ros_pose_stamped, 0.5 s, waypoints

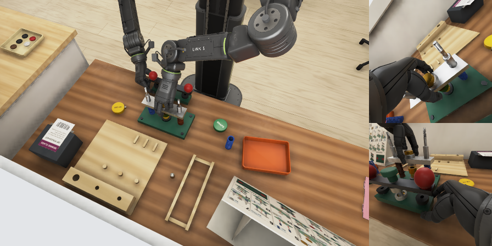R 361 -112 26, 0 68 -74, 100 0 1, 22, tips 13 15 105, 12 63 105, 5 37 53, -8 35 48, -18 35 43. L 470 -5 102, 0 0 -100, -100 0 0, 53, tips 13 -7 105, 20 -73 106, 5 -72 105, -8 -34 55, -18 -33 50. Base. Camera 850 268 798, -43 -22 -87, -41 91 -3
right_pose: {position: {x: 0.3605, y: -0.1119, z: 0.0260}, orientation: {x: -0.657, y: -0.661, z: -0.258, w: 0.255}}
right_gripper: {position: 0.0222}
right_thumb: {thumb_x: 0.0127, thumb_y: 0.0154, thumb_z: 0.1046}
right_index: {index_x: 0.0123, index_y: 0.0632, index_z: 0.1053}
right_middle: {middle_x: 0.0054, middle_y: 0.0374, middle_z: 0.0531}
right_ring: {ring_x: -0.0083, ring_y: 0.0346, ring_z: 0.0476}
right_little: {little_x: -0.0183, little_y: 0.0350, little_z: 0.0433}
left_pose: {position: {x: 0.4699, y: -0.0050, z: 0.1015}, orientation: {x: -0.707, y: 0.707, z: 0.001, w: 0.001}}
left_gripper: {position: 0.0532}
left_thumb: {thumb_x: 0.0128, thumb_y: -0.0067, thumb_z: 0.1047}
left_index: {index_x: 0.0201, index_y: -0.0726, index_z: 0.1057}
left_middle: {middle_x: 0.0050, middle_y: -0.0724, middle_z: 0.1050}
left_ring: {ring_x: -0.0083, ring_y: -0.0338, ring_z: 0.0555}
left_little: {little_x: -0.0181, little_y: -0.0330, little_z: 0.0502}
base: {forward: 0.0000, left: 0.0000, turn_left: 0.000}

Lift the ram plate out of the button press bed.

right_pose: {position: {x: 0.3598, y: -0.1141, z: 0.0260}, orientation: {x: -0.657, y: -0.660, z: -0.258, w: 0.257}}
right_gripper: {position: 0.0067}
right_thumb: {thumb_x: 0.0169, thumb_y: 0.0531, thumb_z: 0.0895}
right_index: {index_x: 0.0184, index_y: 0.0262, index_z: 0.0894}
right_middle: {middle_x: 0.0055, middle_y: 0.0374, middle_z: 0.0531}
right_ring: {ring_x: -0.0084, ring_y: 0.0343, ring_z: 0.0482}
right_little: {little_x: -0.0181, little_y: 0.0350, little_z: 0.0433}
left_pose: {position: {x: 0.4698, y: -0.0053, z: 0.0999}, orientation: {x: -0.706, y: 0.708, z: 0.002, w: -0.002}}
left_gripper: {position: 0.0334}
left_thumb: {thumb_x: 0.0127, thumb_y: -0.0170, thumb_z: 0.1046}
left_index: {index_x: 0.0202, index_y: -0.0622, index_z: 0.1057}
left_middle: {middle_x: 0.0050, middle_y: -0.0610, middle_z: 0.1050}
left_ring: {ring_x: -0.0089, ring_y: -0.0346, ring_z: 0.0551}
left_little: {little_x: -0.0179, little_y: -0.0330, little_z: 0.0503}
base: {forward: 0.0000, left: 0.0002, turn_left: 0.000}
